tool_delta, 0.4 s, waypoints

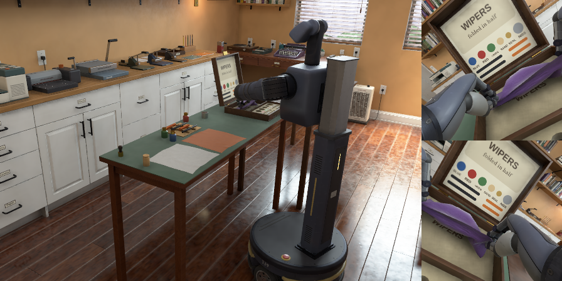R 322 671 2513, -40 91 13, -79 -41 46, 0, tips 15 37 125, 24 49 125, 5 48 126, -10 43 56, -22 42 51. L 218 672 2347, -29 91 30, 76 41 -50, 0, tips 14 -43 123, 23 -50 125, 4 -53 126, -13 -47 121, -28 -49 109. Base. Camera 1510, 1 37 93, 100 -3 0

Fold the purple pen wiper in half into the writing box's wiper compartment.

R499477510502500500500t504532485i494484493m499484490r500500500l500500500 L499523510499500500500t505476488i496518491m501509496r500500500l500500500 B500500500
